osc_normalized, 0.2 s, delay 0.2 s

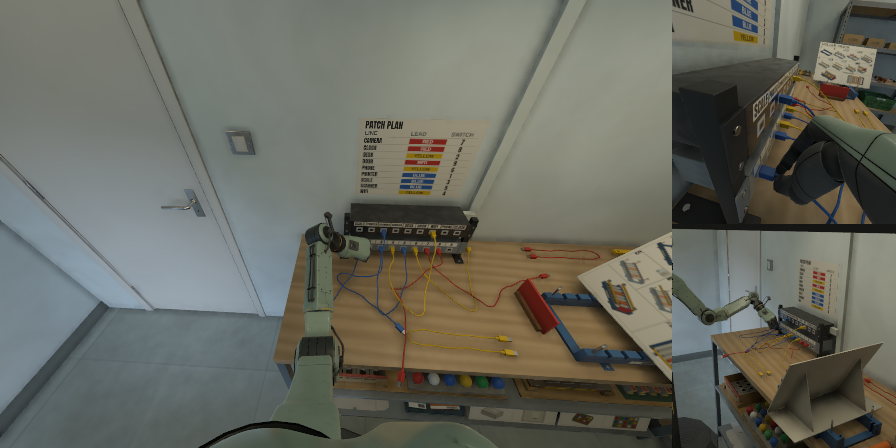R 499 -554 72, 28 -37 -89, -77 -64 3, 0, tips 17 44 149, 22 66 151, 8 53 87, -13 48 78. Base. Head -43 41. Camera 92 -58 782, 55 -51 -66, -68 -74 0

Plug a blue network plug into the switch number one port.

[-0.057, 0.044, 0.099, 0.028, 0.072, 0.027, 0.91, -0.006, -0.048, 0.001, -0.007, 0.053, -0.001, 0.000, 0.000, 0.000, 0.000, 0.000, 0.000, 0.000, 0.000, 0.000, 0.000, 0.000]
